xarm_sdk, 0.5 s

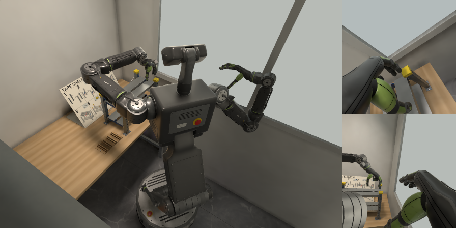R 120 -319 1246, 40 65 -64, 81 7 58, 96, tips 15 -12 123, 21 106 124, 4 106 125, -13 107 122, -28 104 102. L 463 2 1096, -1 0 -100, -64 77 1, 70, tips 15 -4 124, 24 -89 125, 6 -89 125, -10 -40 66, -21 -39 60. Base. Camera -631 392 1863, 64 -34 -69, -39 -92 8
right.set_servo_cartesian([120.4, -319.0, 1245.8, 138.2, -30.2, 118.8])
right.set_gripper_position(850)
right.move_thumb(14.9, -12.1, 123.0)
right.move_index(21.1, 105.7, 124.2)
right.move_middle(4.0, 106.3, 125.3)
right.move_ring(-12.5, 106.7, 121.6)
right.move_little(-28.2, 104.4, 102.2)
left.set_servo_cartesian([463.1, 2.0, 1096.4, 179.4, -0.6, -140.4])
left.set_gripper_position(622)
left.move_thumb(14.6, -4.0, 124.1)
left.move_index(24.0, -89.4, 125.2)
left.move_middle(6.4, -89.2, 125.3)
left.move_ring(-9.5, -40.2, 65.8)
left.move_little(-20.9, -38.8, 59.5)
base.move(0.0, 0.0, 0.0)

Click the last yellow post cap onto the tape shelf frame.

right.set_servo_cartesian([119.5, -319.1, 1245.9, 138.2, -30.2, 118.7])
right.move_thumb(14.9, -12.0, 123.1)
right.move_index(21.1, 105.6, 124.2)
left.set_servo_cartesian([404.9, 78.8, 1137.1, 179.6, 0.1, -140.9])
left.move_thumb(14.6, -4.1, 124.1)
left.move_index(24.0, -89.6, 125.2)
left.move_middle(6.4, -89.4, 125.3)
left.move_ring(-9.6, -40.6, 65.6)
left.move_little(-20.7, -38.8, 59.6)
base.move(-0.3, 0.0, 0.0)
